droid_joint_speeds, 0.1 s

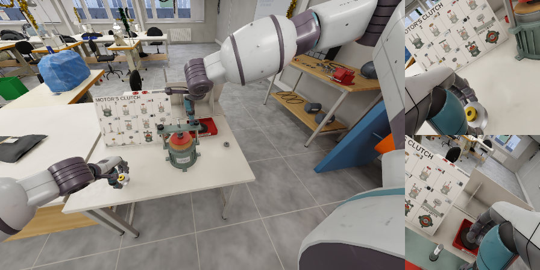R joints -28 130 47 120 62 -64 94, 713 -245 250, -1 1 -100, 95 -32 -1, 52, tips 24 18 154, 33 90 154, 9 90 154. L joints 103 53 -97 119 39 -57 64, 671 135 62, 0 0 -100, -95 30 0, 49, tips 21 -23 153, 34 -92 155, 9 -93 154. Torso joints 432. Camera 211 -37 631, 65 -35 -68, -47 -88 0

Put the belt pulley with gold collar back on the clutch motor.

[0.05, -0.16, -0.04, -0.02, -0.01, 0.04, -0.17, 0.65, -0.005, 0.018, -0.004, 0.000, 0.000, 0.000, 0.000, 0.000, 0.000, 0.33, 0.00, 0.09, 0.09, 0.39, -0.17, -0.11, 0.71, 0.000, 0.000, 0.000, 0.000, 0.000, 0.000, 0.000, 0.000, 0.000, 0.000]
